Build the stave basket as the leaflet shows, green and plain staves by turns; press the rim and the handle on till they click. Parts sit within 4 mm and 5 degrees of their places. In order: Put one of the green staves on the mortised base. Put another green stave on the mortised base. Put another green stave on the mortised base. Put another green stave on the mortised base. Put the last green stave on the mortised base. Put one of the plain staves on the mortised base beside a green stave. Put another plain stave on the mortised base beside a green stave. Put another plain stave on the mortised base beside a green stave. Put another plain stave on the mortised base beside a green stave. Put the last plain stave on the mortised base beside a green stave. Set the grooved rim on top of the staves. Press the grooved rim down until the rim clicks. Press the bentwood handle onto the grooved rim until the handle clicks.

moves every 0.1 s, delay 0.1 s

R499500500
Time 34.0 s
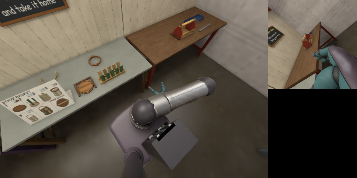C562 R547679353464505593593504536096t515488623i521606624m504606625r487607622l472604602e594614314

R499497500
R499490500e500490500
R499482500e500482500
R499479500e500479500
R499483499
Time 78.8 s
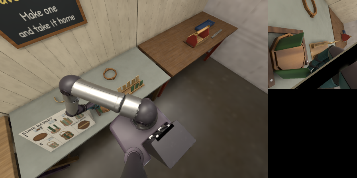C562 R419723320544589488528500596003t515541625i522558626m504560628r490540566l478539559e432598306

Rt501505500i498498500m500493498
Rt501504500i500494500m500493498
Ri500494500
Rm500498499
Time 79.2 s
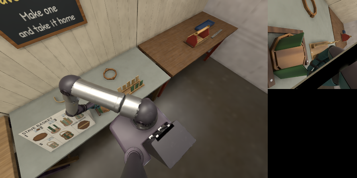C562 R419723320544589488528500596000t516546624i521558626m504556626r490540566l478539559e432598306

hold
Ri500497499
R502499500500500501500t500489500i501503499m502506500
R503499501500500505500t500480500i502512499m502514500
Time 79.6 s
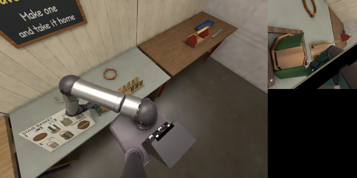C562 R419723320544589488528500596000t515545624i521557626m504555625r490540566l478539559e432598306

R504498502500501509500i503512500m502513500
R505498503499502514500i502508500
R506498504498502518500
R507497505498502520500
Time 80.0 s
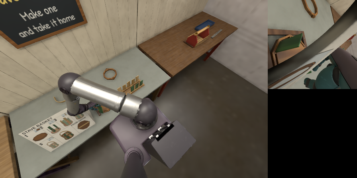C562 R419723321535593487529502596026t515527624i524568626m506568625r490540566l478539559e434594307

R508497505498502521500
R508498504498503521500
R507498503498503519500e503481489
R506498502499502515500e500487485
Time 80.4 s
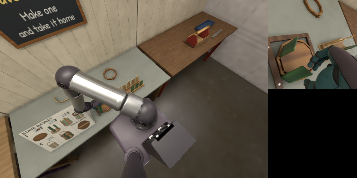C562 R420723322510598484529512595028t516526624i524568625m506568625r490540566l478539559e436585308

R505498501499501511500
hold
hold
hold
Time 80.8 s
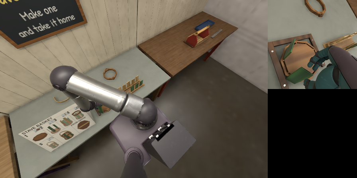C562 R421723323495598482529518594028t516526624i524568625m506569625r490540566l478539559e436581304

hold
R502503503497500501500
R502507505495500502500
R502513507493500503500
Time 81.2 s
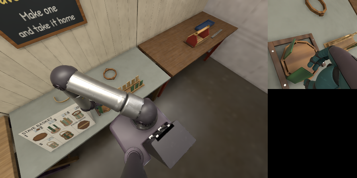C562 R421724324494598480529521593028t516526624i524568625m506569625r490540566l478539559e437581307

R502517505493500503500
R501519501
R501518497
R500511496
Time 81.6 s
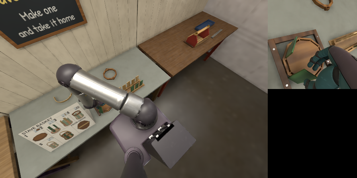C562 R421729324491596474528528592028t516526624i524568625m506569625r490540566l478539559e437585310

R501505498
hold
hold
hold
Rt500508500i497493500m498492500
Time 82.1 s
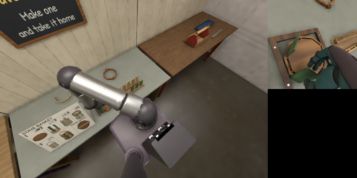C562 R421732324491596474528528592028t516526624i524568625m506569625r490540566l478539559e436588310

Rt501513500i498491500m498489501
Ri498491500m499489500
Ri499492500m500492499
Rt500503500m500496499
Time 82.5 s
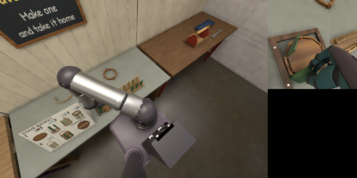C562 R421732324491596474528528592006t516537625i521559626m504557626r490540566l478539559e436588310

Rt499502500
Rt499503500m500499500
Rt499504499m500498500
Rt499505498i501498499m500497499
Rt499506497i501497498m500496498
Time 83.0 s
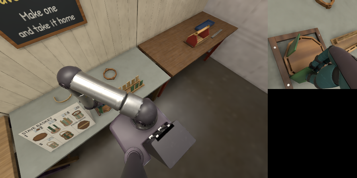C562 R421732324491596474528528592002t516539625i521555626m504555626r490540566l478539559e436588310

Rt498506497i501496498
hold
Ri499495499m500497498
R501498499i498495499
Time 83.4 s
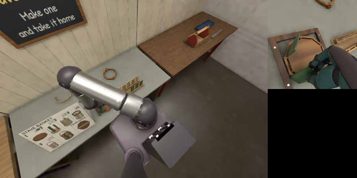C562 R421732324491596474528528592000t515539624i522554625m504554625r490540566l478539559e436588310

R501492498501499500500
R500486496504499499500
R498482491509499498500
R497481486514499496500
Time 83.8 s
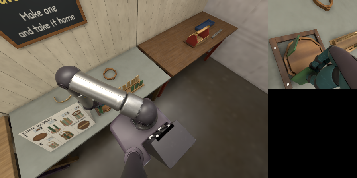C562 R420728322493597478528523593000t514538624i520554625m504554624r490540566l478539559e436585306

R496483486517498495500e489498456
R497487490517498495500
R498494496514498496500
R500499501511499497500
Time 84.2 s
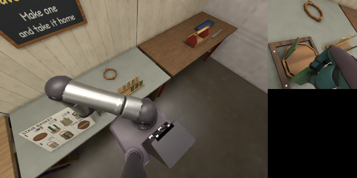C562 R419724320498600496526505596000t514538624i520554625m504554624r490540566l478539559e433584295

R501500503
R501500502
hold
hold
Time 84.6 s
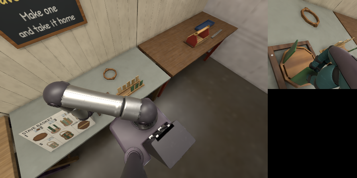C562 R419724321500600503526497597000t514538624i520554625m504554624r490540566l478539559e431587290

hold
R502502500503501503500
R503505501504502505500
R503506500504502504500
R502504500
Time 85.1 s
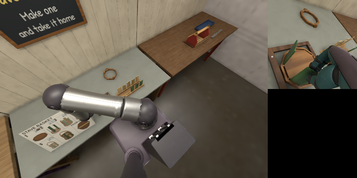C562 R419725321497600506527495596000t514538624i520554625m504554624r490540566l478539559e431588288

R501504500
R501504500
R502506500
R502507500
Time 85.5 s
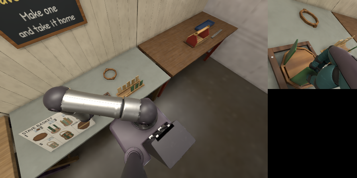C562 R419727321496600508528494596000t514538624i520554625m504554624r490540566l478539559e430591287

R502508500
R501508500
R501506499
hold
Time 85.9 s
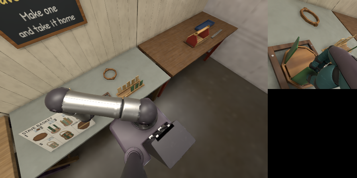C562 R419730321496600508528494596000t514538624i520554625m504554624r490540566l478539559e429594287

R502501499
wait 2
Rt500501500i500501500m500500501
R502498500t501500500i500499500m500499500
R502489500t500498500i500502500m500502500
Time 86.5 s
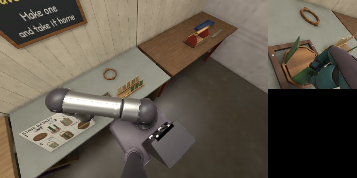C562 R419730321496600508528494596002t514538624i520554625m504554625r490540566l478539559e429594287

R502476500500499500500t500496500i499504500m499504499
R504462502500498499500t500490500i500513500m500511500e510465499
R510457506500496498500t501489500i501513500m501512500
R523466516500492497500t501492500i503509500m502509501
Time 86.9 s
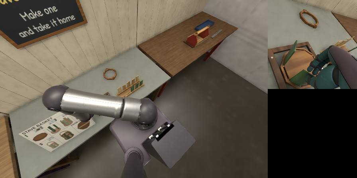C562 R420721322497600507527494596016t514531624i520563626m503562625r490540566l478539559e432583287

R537480526500488495500m502504501
R547492534501485494500
R550497536501484493500i501500500m501501500
R552499535501484493500
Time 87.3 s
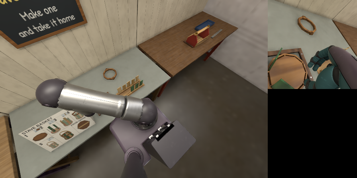C562 R430714329501600508514492599028t515525624i523568625m505568626r490540566l478539559e434578287

R552499535500484493500
R552499536500484493500
R552499536500483493500
R552500535500483493500
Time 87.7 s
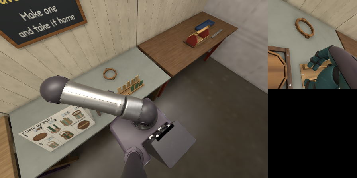C562 R451714344509599509490492599028t515525624i523568626m506569625r490540566l478539559e435581298

R551500534500483493500
R550500534500484494500
R551500534500484494500
R552501534500484494500
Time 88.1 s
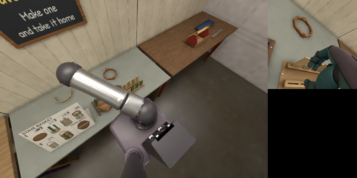C562 R467714355515598511472493596028t515525624i523568626m506569625r490540566l478539559e439584313

R551500535500483494500
R551500535500483493500
R550502534500484493500
R543511528500486494500
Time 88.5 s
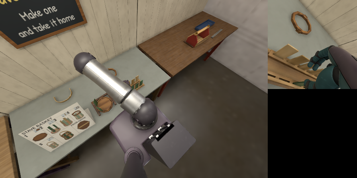C562 R487714370521596516450497587028t515525624i523568626m506569625r490540566l478539559e451590335

R533522521500489496500e517534528
R519531512500493497500
R508534505501496499500
R502529501
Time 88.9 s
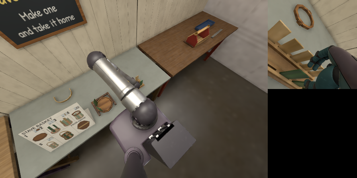C562 R497721377524595518440500580028t515525624i523568626m506569625r490540566l478539559e455599342

R501521499
R501512499500500500500
hold
hold
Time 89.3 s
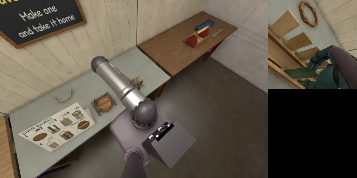C562 R498730377524595519439500579028t515525624i523568626m506569625r490540566l478539559e456608344

hold
Rt501507500i498493500m498492500
Rt501514500i498491500m498490501
Ri498491500m499489500
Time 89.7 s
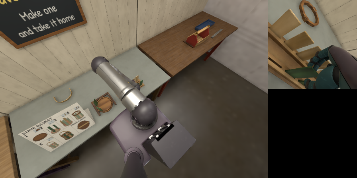C562 R498730377524595519439500579016t515531624i522563626m504562626r490540566l478539559e456608344

Ri499491499m500492499
Ri500494500
hold
Rt500502500i500498500m500498500
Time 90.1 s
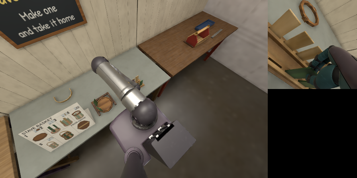C562 R498730377524595519439500579002t516538624i521555626m504555625r490540566l478539559e455608344

Rt500503500i499498499m499497500
Rt499504500i499497499
Rt499505499i499497498
Rt499507498m500498499
Rt500507497i500497498m501498498
Rt500508496i501497499m502498497
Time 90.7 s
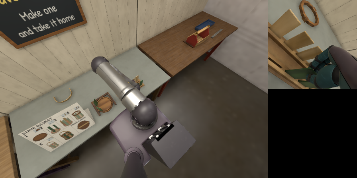C562 R498730377524595519439500579000t515539625i520555625m503554626r490540566l478539559e455608344

R501497499
R501488500
R501476500
R501462500500501500500
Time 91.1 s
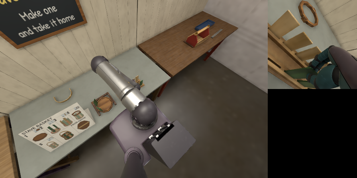C562 R498727377524595519439500579000t515540624i522555625m505555624r490540566l478539559e455607344

R499452499500502500500e498452488
R490447497501503501500e493445478
R479448493501504501500
R463460489501504501500
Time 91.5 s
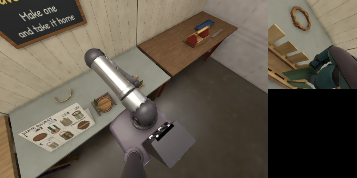C562 R496711377524595519441499581000t515540624i522555625m505555624r490540566l478539559e454591340

R450472486500504500500
R442481484500504500500
R440483483500505500500
R440484482501505500500
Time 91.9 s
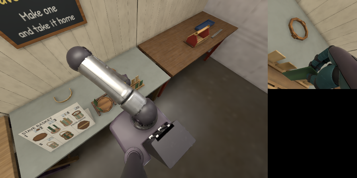C562 R476700372525595518446498584000t515540624i522555625m505555624r490540566l478539559e446573318

R441484483501505501500e480485434
R441484483501504501500
R441483483501504501500
R441483483501504500500
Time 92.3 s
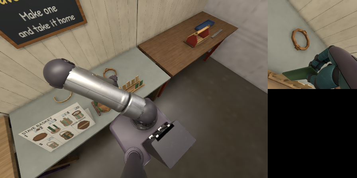C562 R457695366525595518450497587000t515540624i522555625m505555624r490540566l478539559e441569301

R441484483501505500500
R440484483501505500500
R441485483501504501500
R444493484501504501500
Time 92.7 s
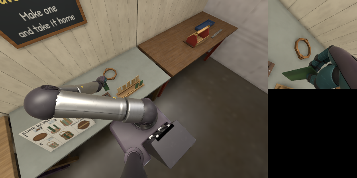C562 R435689361526595517456496590000t515540624i522555625m505555624r490540566l478539559e437571276

R451504486501504501500
R467523491501504500500
R484539495501503500500
R497550499501503501500
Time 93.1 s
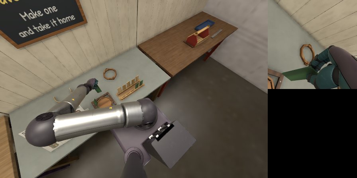C562 R419692356526595517460495592000t515540624i522555625m505555624r490540566l478539559e434584259

R502553500501503501500
R503553500500503501500
R502552499500503501500
R502545500
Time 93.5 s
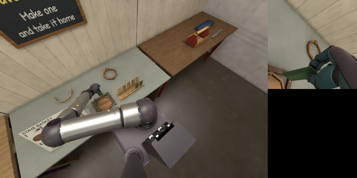C562 R418712356527595516464494593000t515540624i522555625m505555624r490540566l478539559e431603258

R502535500
R502520500501501500500
hold
hold
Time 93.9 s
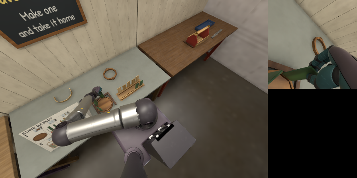C562 R419724356527595516466494594000t515540624i522555625m505555624r490540566l478539559e430616258

R501499500
hold
R501500500
R502502499500499502500
R504504499500499503500
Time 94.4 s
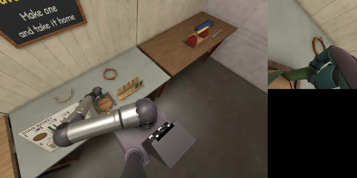C562 R418724356527595517466493594000t515540624i522555625m505555624r490540566l478539559e430618257

R504504500500499503500
R503504500
R501503500
R501504499
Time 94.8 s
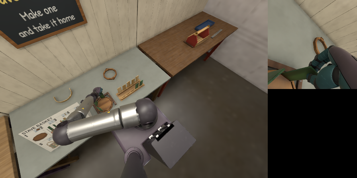C562 R419726356524596517465492593000t515540624i522555625m505555624r490540566l478539559e430617259

R501506500
R502507500
R502508500
R501508500
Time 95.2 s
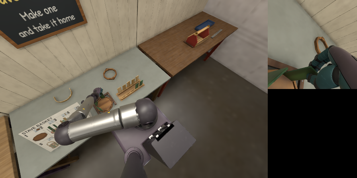C562 R419728356524596517465492593000t515540624i522555625m505555624r490540566l478539559e430620259

R501506500
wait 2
Rt499500501i499500500m499500501
R502498499t500500501i500499500
R502489500t500499500i500501500m500501500
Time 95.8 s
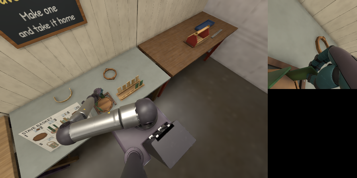C562 R419730356524596517465492593001t514539624i521555625m505555625r490540566l478539559e430622259

R502476500t501498499i500503500m501503499
R504463501500499500500t500496499i500505500m500505499
R510457503500498499500t500488500i501511500m501511500
R526465508500497498500
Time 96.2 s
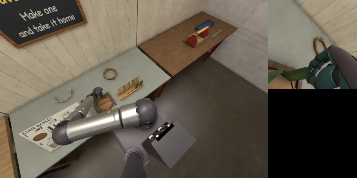C562 R419723356523596517464492593007t515537624i521558625m505558624r490540566l478539559e430615259

R543479514500496497500i502507500
R555492518500496497500t501497500
R559497519500495497500
R560499519501495497500m501501500
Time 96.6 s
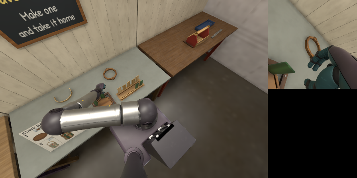C562 R432714360526595518460493591026t515526624i523568625m506567625r490540566l478539559e429599270

R560499519501495497500
R560500518500495497500
R559500519500495497500
R560500519500495496500e509505551
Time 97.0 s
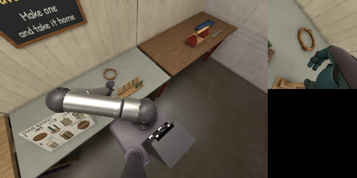C562 R453714367528594521454494589027t515526624i524568625m507568625r490540566l478539559e430594290

R560500519500495496500e510509548
R560500519500495497500e513513549
R560500519500495497500
R560500519500495497500
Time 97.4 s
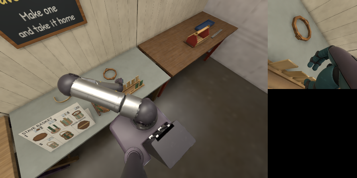C562 R474714374531592523448496585027t515526624i524568625m507568625r490540566l478539559e433596308

R560500518500495497500
R560500519501495497500
R558502518501495497500e524526542
R549512516501496497500
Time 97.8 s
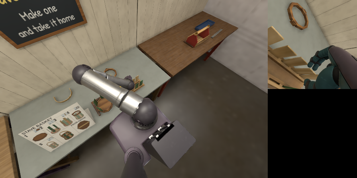C562 R495714381533591525443498582027t515526624i524568625m507568625r490540566l478539559e441602326

R537522512500497498500
R522531506500498499500
R510533502
R503529499
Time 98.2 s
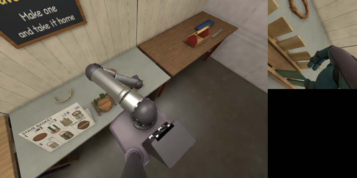C562 R509721386535590527439500579027t515526624i524568625m507568625r490540566l478539559e448614336

R501521499
R501512499
hold
hold
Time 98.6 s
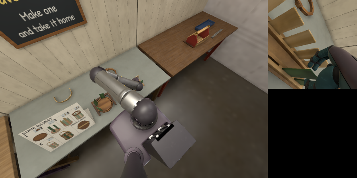C562 R510730386535590527439500579027t515526624i524568625m507568625r490540566l478539559e450622338

hold
Rt501507500i497493500m497493500
Rt501513500i498491500m497490501
Ri499491500m498490501
Ri500491499m500492500
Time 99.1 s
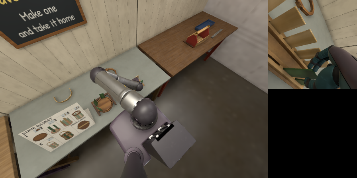C562 R510730386535590527439500579016t516532624i521563626m504563625r490540566l478539559e449622337

Rt500503500i499494500
hold
Rt500502500
Rt499503500i500498500
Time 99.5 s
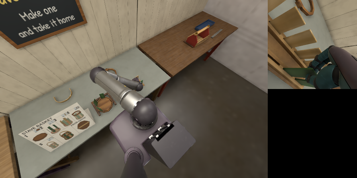C562 R510730386535590527439500579002t516538624i521555626m504555625r490540566l478539559e449622337

Rt499504500i500497499
Rt499505499m500498499
Rt499506499i501496498
Rt499506498i501497498m500497499
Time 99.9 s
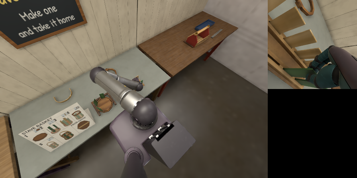C562 R510730386535590527439500579001t515539625i521554626m504555625r490540566l478539559e449622337

Rt499506497m500496499
R501498500
R501489500
R501477499e495483497
R498465497500499500500e493474494
